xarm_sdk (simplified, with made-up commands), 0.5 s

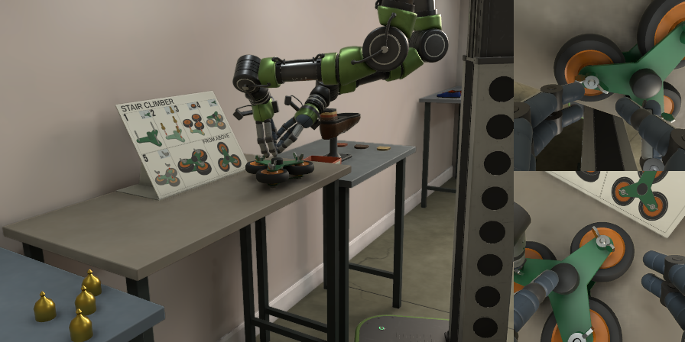R 461 -2 101, 69 16 -71, 28 -96 5, 77, tips 0 -47 146, 12 47 146, -12 47 147. L 463 101 108, -16 -8 -98, -1 -100 8, 29, tips 0 24 145, 12 -22 146, -12 -23 147. Base. Camera 179 1483 398, 23 -94 -24, -97 -22 -4
right.set_servo_cartesian([460.5, -2.4, 101.0, 175.8, -44.5, 18.9])
right.set_gripper_position(520)
right.move_thumb(0.0, -47.3, 145.6)
right.move_index(11.5, 47.4, 146.4)
right.move_middle(-11.5, 46.6, 146.5)
left.set_servo_cartesian([463.3, 100.7, 108.5, 175.3, 9.0, -1.5])
left.set_gripper_position(193)
left.move_thumb(0.0, 23.6, 145.4)
left.move_index(11.5, -21.8, 146.5)
left.move_middle(-11.5, -22.5, 146.6)
base.move(0.0, 0.0, 0.0)

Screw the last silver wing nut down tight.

right.set_servo_cartesian([450.5, -2.9, 110.9, 174.7, -23.7, 31.2])
right.set_gripper_position(524)
right.move_thumb(0.0, -48.0, 145.5)
right.move_index(11.5, 47.3, 146.4)
right.move_middle(-11.5, 46.4, 146.7)
left.set_servo_cartesian([450.2, 89.2, 114.9, 172.0, 21.9, 17.3])
left.set_gripper_position(191)
left.move_thumb(0.0, 23.5, 145.9)
left.move_index(11.5, -22.0, 146.4)
left.move_middle(-11.5, -22.5, 146.4)
base.move(0.1, 0.0, 0.0)
